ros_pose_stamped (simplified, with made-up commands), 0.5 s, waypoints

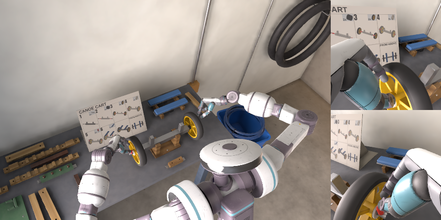R 629 -328 185, -18 61 -77, 97 26 -2, 0, tips 21 44 154, 26 66 155, 9 54 89. L 619 215 193, -15 -63 -76, -97 26 -2, 15, tips 21 -33 153, 23 -83 155, 9 -54 93. Base. Camera -267 619 1758, 51 -37 -77, -51 -86 8
right_pose: {position: {x: 0.6286, y: -0.3280, z: 0.1852}, orientation: {x: -0.576, y: -0.743, z: -0.200, w: 0.275}}
right_gripper: {position: 0.0000}
right_thumb: {thumb_x: 0.0213, thumb_y: 0.0440, thumb_z: 0.1538}
right_index: {index_x: 0.0256, index_y: 0.0657, index_z: 0.1555}
right_middle: {middle_x: 0.0088, middle_y: 0.0543, middle_z: 0.0892}
left_pose: {position: {x: 0.6187, y: 0.2154, z: 0.1930}, orientation: {x: 0.570, y: -0.746, z: 0.216, w: 0.268}}
left_gripper: {position: 0.0154}
left_thumb: {thumb_x: 0.0214, thumb_y: -0.0331, thumb_z: 0.1529}
left_index: {index_x: 0.0233, index_y: -0.0831, index_z: 0.1545}
left_middle: {middle_x: 0.0090, middle_y: -0.0545, middle_z: 0.0929}
base: {forward: 0.0000, left: 0.0000, turn_left: 0.000}

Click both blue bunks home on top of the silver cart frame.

right_pose: {position: {x: 0.6499, y: -0.3313, z: 0.1952}, orientation: {x: -0.581, y: -0.741, z: -0.197, w: 0.273}}
right_gripper: {position: 0.0182}
right_thumb: {thumb_x: 0.0214, thumb_y: 0.0311, thumb_z: 0.1530}
right_index: {index_x: 0.0232, index_y: 0.0836, index_z: 0.1548}
right_middle: {middle_x: 0.0088, middle_y: 0.0543, middle_z: 0.0922}
left_pose: {position: {x: 0.6252, y: 0.2185, z: 0.2170}, orientation: {x: 0.570, y: -0.746, z: 0.216, w: 0.269}}
left_gripper: {position: 0.0162}
left_thumb: {thumb_x: 0.0215, thumb_y: -0.0323, thumb_z: 0.1530}
left_index: {index_x: 0.0231, index_y: -0.0837, index_z: 0.1545}
left_middle: {middle_x: 0.0089, middle_y: -0.0547, middle_z: 0.0933}
base: {forward: 0.0000, left: -0.0004, turn_left: 0.000}
